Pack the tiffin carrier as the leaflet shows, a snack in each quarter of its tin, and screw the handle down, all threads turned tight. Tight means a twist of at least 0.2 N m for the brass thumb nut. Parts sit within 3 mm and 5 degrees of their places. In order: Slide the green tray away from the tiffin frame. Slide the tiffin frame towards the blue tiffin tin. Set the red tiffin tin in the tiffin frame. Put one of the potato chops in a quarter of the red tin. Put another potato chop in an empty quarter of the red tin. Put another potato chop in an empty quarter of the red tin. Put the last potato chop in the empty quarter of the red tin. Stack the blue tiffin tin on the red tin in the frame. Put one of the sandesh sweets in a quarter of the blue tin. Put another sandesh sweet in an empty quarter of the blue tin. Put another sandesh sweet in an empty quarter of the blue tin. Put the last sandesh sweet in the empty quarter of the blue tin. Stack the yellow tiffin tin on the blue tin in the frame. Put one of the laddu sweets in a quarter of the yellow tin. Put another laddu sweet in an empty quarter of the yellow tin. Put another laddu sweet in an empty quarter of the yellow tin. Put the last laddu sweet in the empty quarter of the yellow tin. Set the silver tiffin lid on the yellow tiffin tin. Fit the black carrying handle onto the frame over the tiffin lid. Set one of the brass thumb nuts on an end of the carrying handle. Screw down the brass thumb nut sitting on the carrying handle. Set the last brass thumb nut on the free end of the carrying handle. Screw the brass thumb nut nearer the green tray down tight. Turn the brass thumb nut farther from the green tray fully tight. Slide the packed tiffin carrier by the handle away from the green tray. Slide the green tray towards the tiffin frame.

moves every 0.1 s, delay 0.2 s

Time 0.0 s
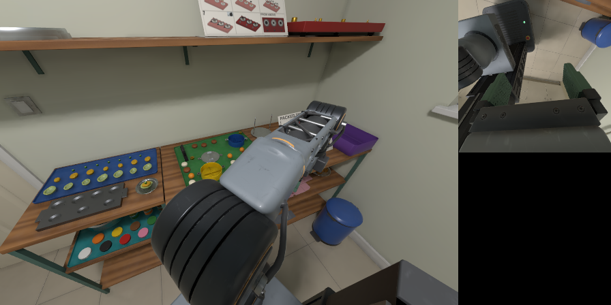C538 R552587332499600499570501572094e496539268 E454538

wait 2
Re500497500
R500501500e500493500
Re500490500
Re500487500
Re500484500
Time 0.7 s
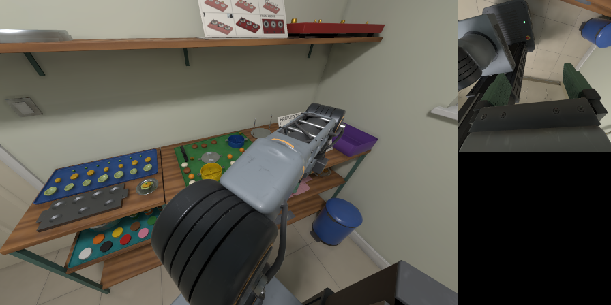C538 R552589332499600500570501571094e496540268 E454538

Re501482501
Re501481501
Re502479502
Re502478502
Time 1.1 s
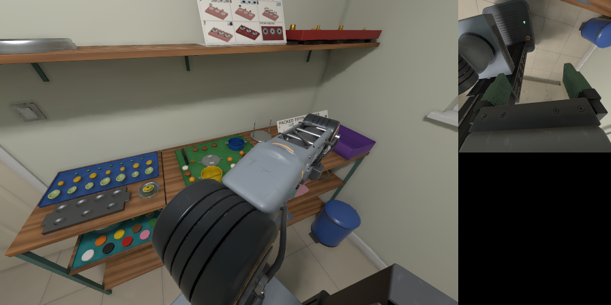C538 R552596332499600499570501571094e496540268 E454538

R501500501e503478503
Re503478503
Re503478503
Re503479503
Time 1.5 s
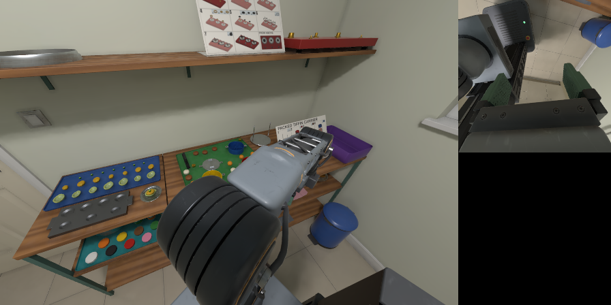C538 R552605332499600499570501571094e497540269 E454538

Re503481503
Re503483503
R500499500e503486503
Re502489502
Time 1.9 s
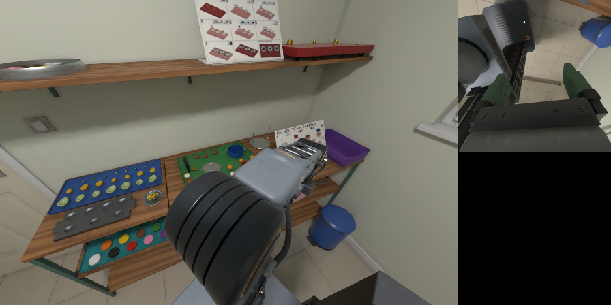C538 R552613332499600499570501571094e498539271 E454538

hold
hold
hold
hold
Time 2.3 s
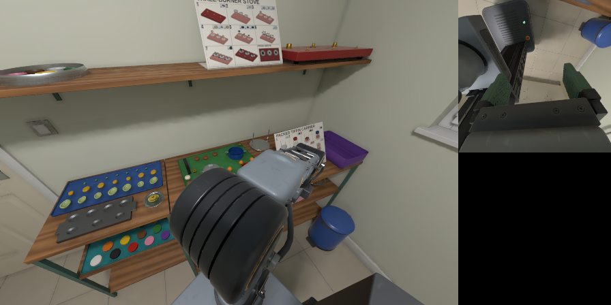C538 R552617332499600499570501571094e499538272 E454538

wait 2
B500500497
B500500492
B500500486
B500500480
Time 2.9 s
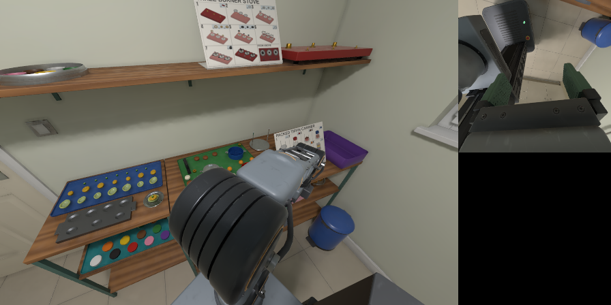C538 R552616332499600500570501571094e499538272 E454538

B500500474
B500500469
B500500464
B500500459
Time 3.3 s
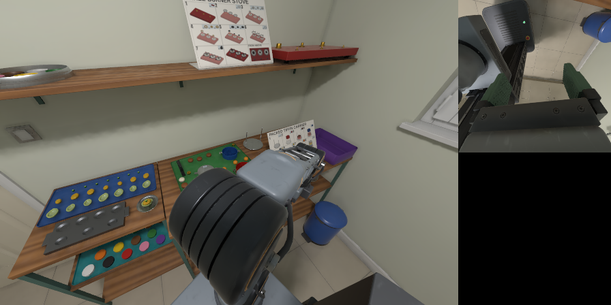C538 R552616332499600500570501571094e499538272 E454538

B500500454
B500500449
B500500445
B500500440
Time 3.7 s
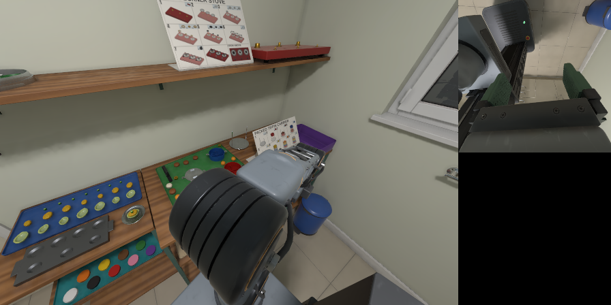C538 R552616332499600500570501571094e499538271 E454538

B500500436
B500500433
B500500430
B500500426
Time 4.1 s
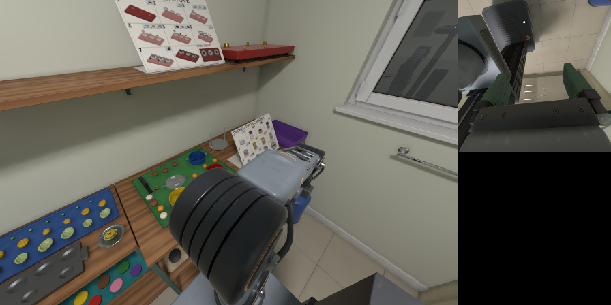C538 R552616332499600499570501571094e499538271 E454538

R501500500 B500500422
B500500419
B500500417
B500500416
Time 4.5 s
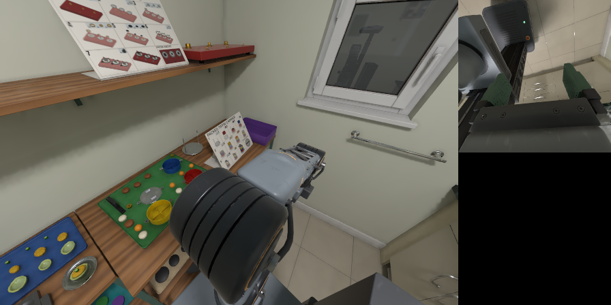C538 R552616332499600499570501571094e499538271 E454538

B500500415
B500500413
B500500411
B500500411
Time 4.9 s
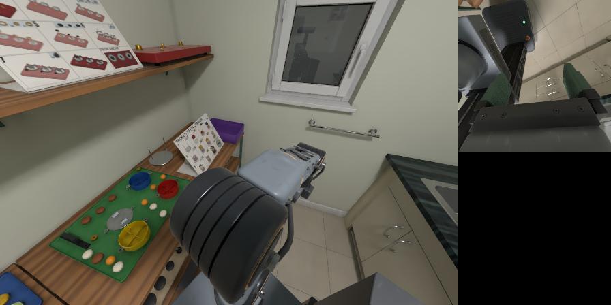C538 R552616332499600499570501571094e499538271 E454538

B500500411
B500500412
B500500412
B500500413
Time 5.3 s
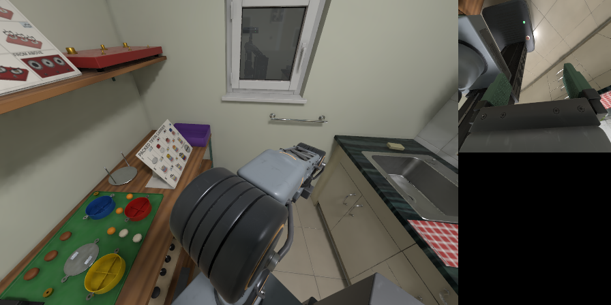C538 R552616332499600499570501571094e499538271 E454538

B500500415
B500500417
B500500419
B500500421
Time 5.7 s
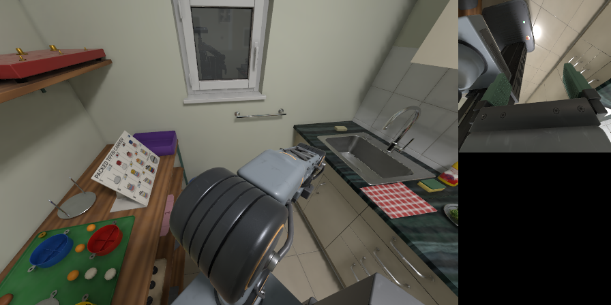C538 R552616332499600499570501571094e499538271 E454538

B500500424
B500500428
B500500431
B500500435
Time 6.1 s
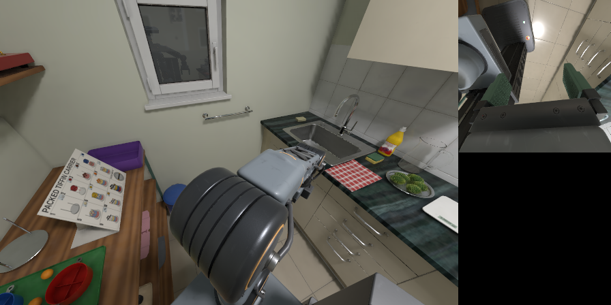C538 R552616332499600499570501571094e499538272 E454538

B500500439
B500500444
B500500448
R499500500 B500500452
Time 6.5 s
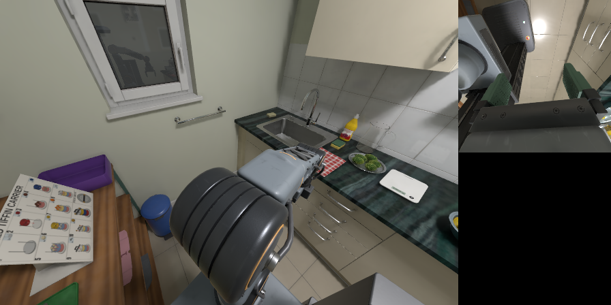C538 R552616332499600499570501571094e499538272 E454538

B500500457
B500500463
B500500468
B500500473
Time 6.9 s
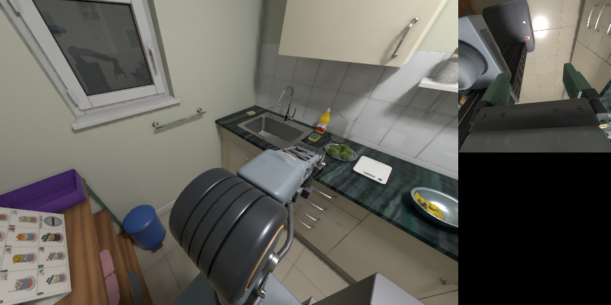C538 R552616332499600499570501571094e499538272 E454538

B500500479
B500500485
B500500491
B501500495
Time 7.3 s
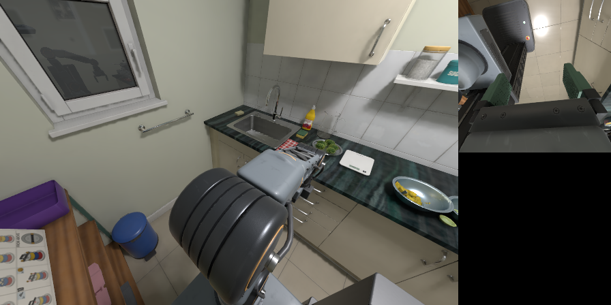C538 R552616332499600499570501571094e499538272 E454538

B506500499
B518500500
B532500501
B544500501
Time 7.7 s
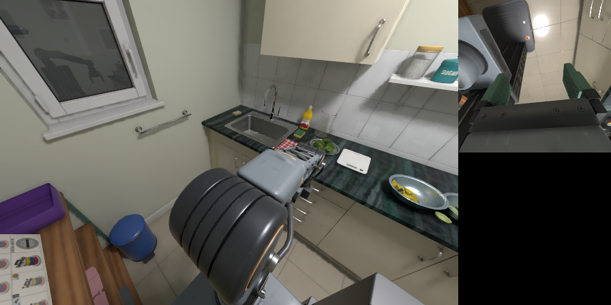C538 R552616332499600500570501571094e499538272 E454538

B553500501
B559500501
B562500500
B562500500
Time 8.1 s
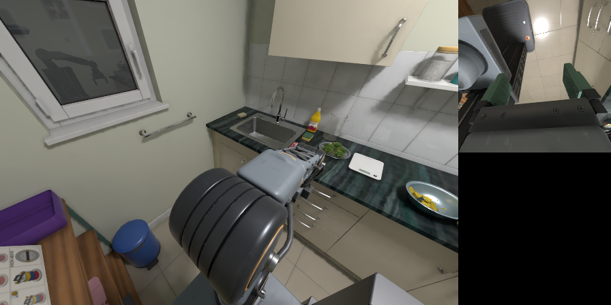C538 R552616332499600500570501571094e501538270 E454538

B558500500
B551500501
B541500500
B528500500
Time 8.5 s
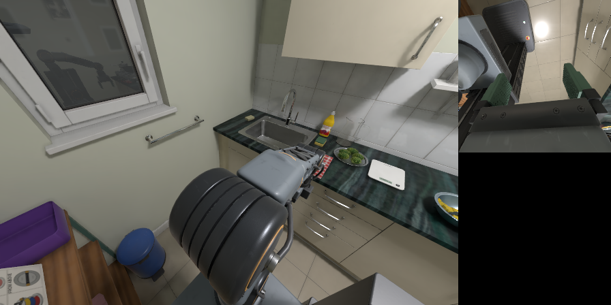C539 R552616332499600499570501571094e501538270 E455538

B514500500
B503500502
B500500507
B501500515
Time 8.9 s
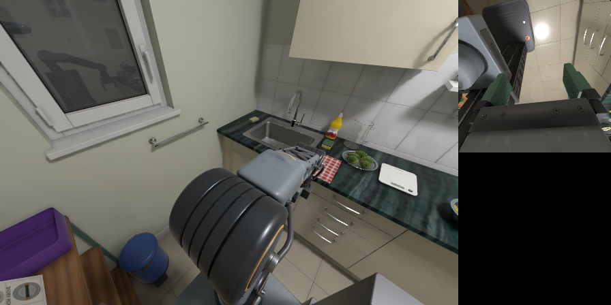C539 R552616332499600499570501571094e500538271 E455538

B502500523
R499500501 B503500530
B504500536
B504500542
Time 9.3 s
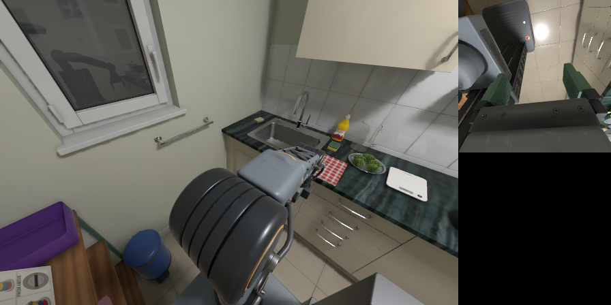C538 R552616332499600499570501571094e499538272 E455538

B505500548
B506500553
B506501559
B506501564
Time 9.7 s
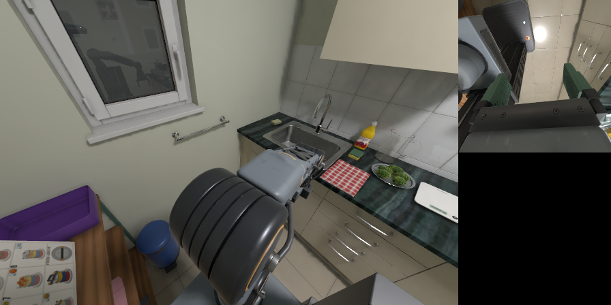C538 R552616332499600500570501571094e499538272 E454538

B507501569
B508501572
B508501576
B508501579
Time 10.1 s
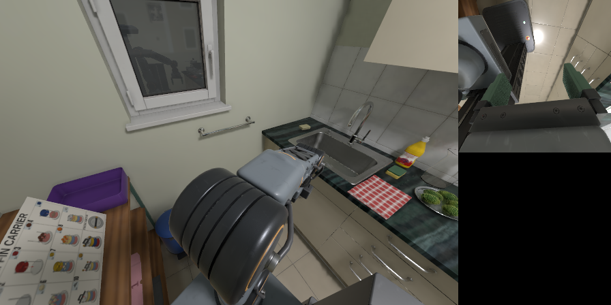C538 R552616332499600499570501571094e500538272 E454538

B509501582
R499500500 B509501584
B509501585
R500499500500499500500 B509501586
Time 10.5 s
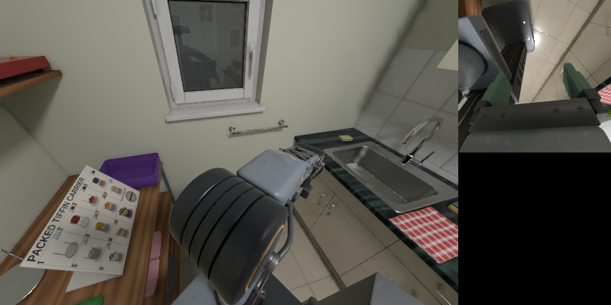C538 R552616332499600499570501571094e500538272 E454538

B509501587
B509501586
B509501585
B509501584
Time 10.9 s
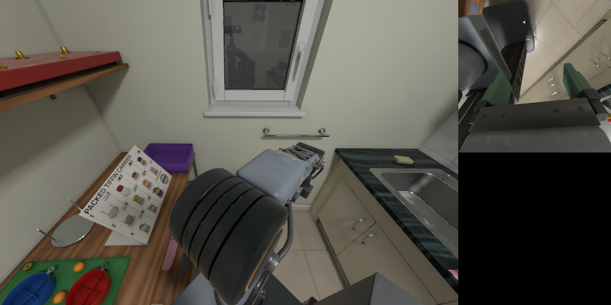C538 R552616332499600499569501572094e500538272 E454538

B508501582
B508501579
B508501576
B508501572
